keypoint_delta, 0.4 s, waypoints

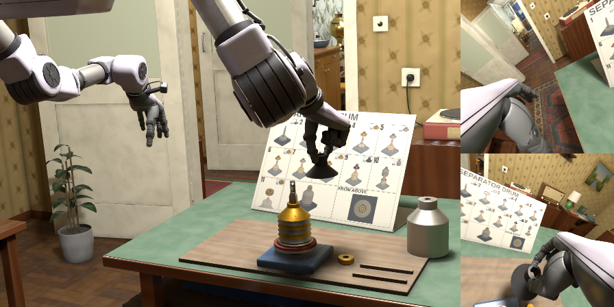R 178 340 1411, -8 98 15, 85 -1 53, 10, tips 14 28 124, 22 61 125, 5 43 65, -12 41 57, -27 38 53. L -223 351 1777, 0 100 0, -21 0 -98, 96, tips 15 12 123, 26 -105 124, 5 -106 125, -16 -106 122, -40 -102 103. Base. Camera 575, -1 22 97, 100 6 0

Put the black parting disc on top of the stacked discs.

R434490460508500507494501493t504516496i499485494m500501498r500501499l500501499 L499500500500501499500500499 B500500500
